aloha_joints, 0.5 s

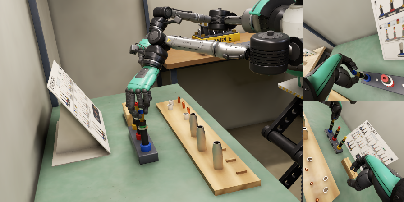R joints 87 72 -66 103 91 -68 -1, 530 -288 183, 0 0 -100, 85 52 0, 29, tips 15 25 124, 23 69 126, 6 69 125, -10 40 66, -21 39 59. L joints 97 18 -84 70 51 -93 85, 648 93 141, 0 0 -100, -81 -58 0, 18, tips 15 -30 124, 24 -63 125, 6 -63 125, -10 -41 63, -22 -39 56. Torso joints 250. Base. Camera 774 1106 519, -15 -93 -32, -97 20 -12
[1.685, 0.315, -1.459, 1.226, 0.886, -1.629, 1.481, 0.18, 0.015, -0.030, 0.124, 0.024, -0.063, 0.125, 0.006, -0.063, 0.125, -0.010, -0.041, 0.063, -0.022, -0.039, 0.056, 1.513, 1.258, -1.150, 1.800, 1.586, -1.180, -0.015, 0.30, 0.015, 0.025, 0.124, 0.023, 0.069, 0.126, 0.006, 0.069, 0.125, -0.010, 0.040, 0.066, -0.021, 0.039, 0.059, 0.250, 0.000, 0.000, 0.000]

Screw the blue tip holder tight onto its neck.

[1.709, -0.014, -1.464, 0.699, 0.879, -1.878, 1.834, 0.09, 0.015, -0.031, 0.125, 0.023, -0.054, 0.125, 0.006, -0.055, 0.125, -0.010, -0.040, 0.066, -0.021, -0.039, 0.060, 1.512, 1.257, -1.151, 1.801, 1.585, -1.179, -0.013, 0.30, 0.015, 0.025, 0.124, 0.023, 0.069, 0.126, 0.006, 0.069, 0.125, -0.010, 0.040, 0.066, -0.021, 0.039, 0.059, 0.250, 0.000, 0.000, 0.000]
